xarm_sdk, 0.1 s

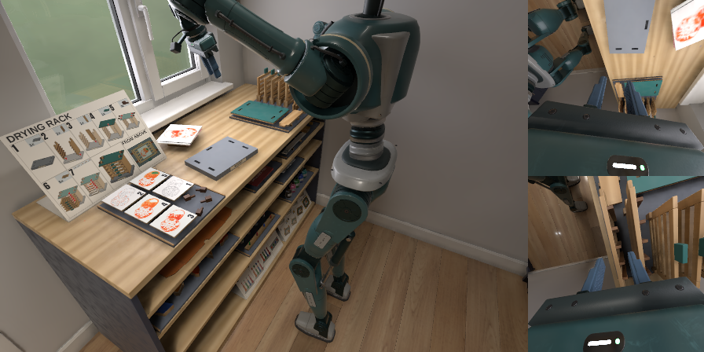R 382 -566 178, 0 24 -97, 100 0 0, 42. L 478 91 358, -13 -31 -94, 92 -40 0, 34. Base. Camera -154 846 654, 41 -69 -60, -87 -50 -2
right.set_servo_cartesian([382.1, -565.6, 178.3, 179.9, -14.1, 89.8])
right.set_gripper_position(321)
left.set_servo_cartesian([478.3, 91.3, 357.9, 179.9, 19.9, 66.7])
left.set_gripper_position(260)
base.move(0.0, 0.0, 0.0)

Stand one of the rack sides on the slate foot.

right.set_servo_cartesian([382.8, -566.8, 164.3, 179.9, -14.1, 89.8])
left.set_servo_cartesian([478.4, 91.1, 357.9, 180.1, 19.9, 66.9])
base.move(-0.2, 0.1, 0.0)
